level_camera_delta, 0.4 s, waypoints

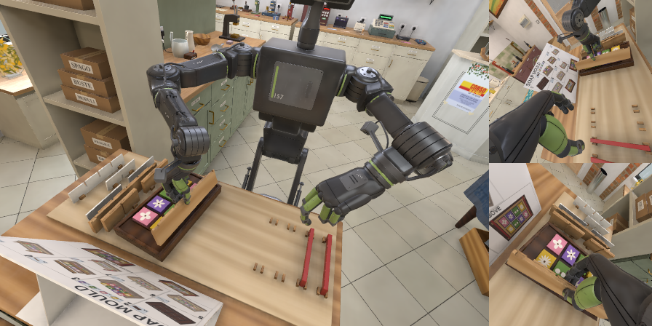R -124 532 451, 30 95 -11, -84 32 44, 7, tips 15 36 124, 24 57 125, 7 58 125, -10 43 56, -22 42 51. L 213 396 319, 0 100 0, 99 0 17, 60, tips 15 -9 125, 24 -84 125, 6 -84 126, -10 -40 66, -21 -39 59. Base. Camera 647, 6 64 77, 99 -10 0

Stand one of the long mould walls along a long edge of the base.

R494515503501499500493t502518493i498492497m499491496r500500500l501500500 L500500500500500500501t500500500i500500500m500500500r500500500l500500500 B500500500
